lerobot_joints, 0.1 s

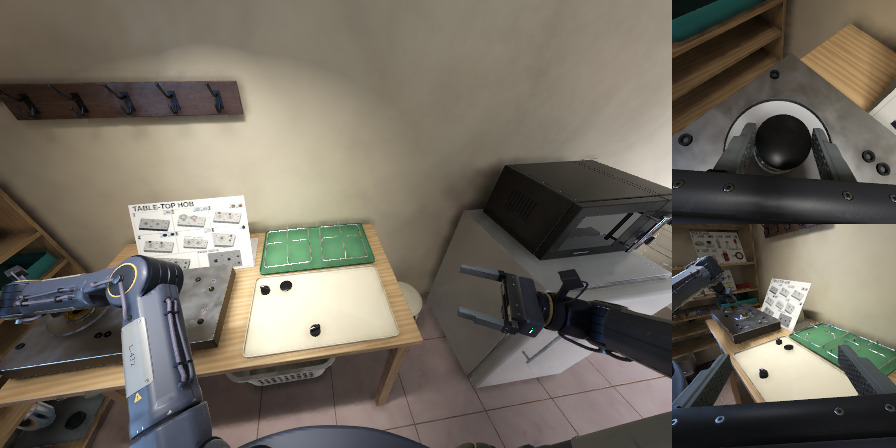R joints 59 7 13 113 58 93 44, 364 -276 315, 41 90 -12, 91 -41 3, 110. L joints 24 59 -83 65 97 45 123, 433 800 145, 44 56 -70, 78 -62 0, 57. Torso joints 500. Base. Camera 59 3 727, 79 1 -61, 2 -100 0
{"right_j1.pos": 59.1, "right_j2.pos": 6.9, "right_j3.pos": 12.5, "right_j4.pos": 113.0, "right_j5.pos": 57.6, "right_j6.pos": 92.5, "right_j7.pos": 44.3, "right_grip.pos": 100, "left_j1.pos": 23.7, "left_j2.pos": 59.3, "left_j3.pos": -83.4, "left_j4.pos": 65.0, "left_j5.pos": 96.9, "left_j6.pos": 44.8, "left_j7.pos": 123.0, "left_grip.pos": 52, "t1.pos": 499.6, "forward.pos": 0.0, "left.pos": 0.0, "turn_left.pos": 0.0}

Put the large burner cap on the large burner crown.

{"right_j1.pos": 59.1, "right_j2.pos": 7.0, "right_j3.pos": 12.5, "right_j4.pos": 113.1, "right_j5.pos": 57.7, "right_j6.pos": 92.5, "right_j7.pos": 44.3, "right_grip.pos": 100, "left_j1.pos": 25.6, "left_j2.pos": 61.1, "left_j3.pos": -81.5, "left_j4.pos": 63.8, "left_j5.pos": 98.7, "left_j6.pos": 42.6, "left_j7.pos": 122.6, "left_grip.pos": 43, "t1.pos": 499.7, "forward.pos": 0.0, "left.pos": 0.0, "turn_left.pos": 0.0}
